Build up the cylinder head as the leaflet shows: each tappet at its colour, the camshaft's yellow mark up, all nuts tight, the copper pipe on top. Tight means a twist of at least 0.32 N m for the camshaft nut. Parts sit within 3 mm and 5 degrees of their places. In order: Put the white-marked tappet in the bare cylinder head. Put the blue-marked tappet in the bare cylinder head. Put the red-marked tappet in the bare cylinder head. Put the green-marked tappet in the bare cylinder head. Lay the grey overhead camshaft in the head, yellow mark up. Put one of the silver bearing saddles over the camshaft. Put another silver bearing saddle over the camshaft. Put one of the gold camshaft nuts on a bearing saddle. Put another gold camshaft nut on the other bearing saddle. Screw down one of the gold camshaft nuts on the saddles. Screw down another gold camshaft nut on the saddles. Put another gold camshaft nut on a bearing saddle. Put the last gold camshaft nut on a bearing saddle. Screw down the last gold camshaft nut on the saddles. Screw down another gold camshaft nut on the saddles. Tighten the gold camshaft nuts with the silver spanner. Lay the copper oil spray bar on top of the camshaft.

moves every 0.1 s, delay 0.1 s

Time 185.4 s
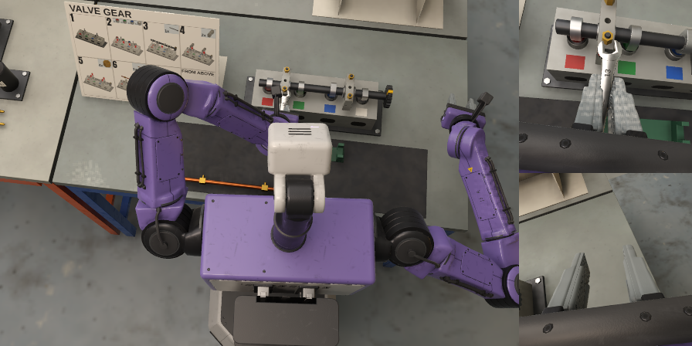C572 R634818405524558578596500471040e638799281 L516824401513574566598500481013e452721361

L500502503
L500501503
L499500503499501500500
L497500502500503500500
L496500503500505500500
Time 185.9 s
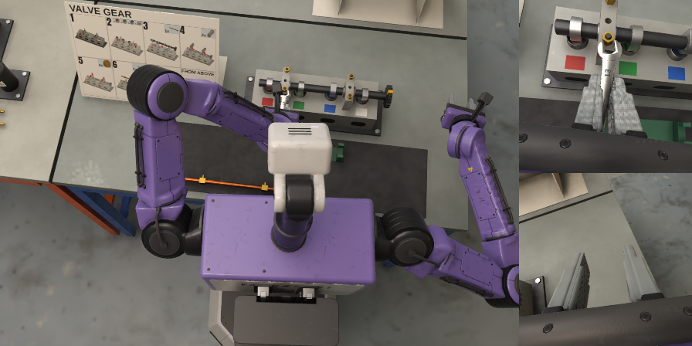C572 R634818405524558578596500471040e638799281 L515824402513576564598501480013e452721362

L495500503500507500500
L495500504500508500500
L495500504500508500500
L495499504500507500500
L496499505500506500500
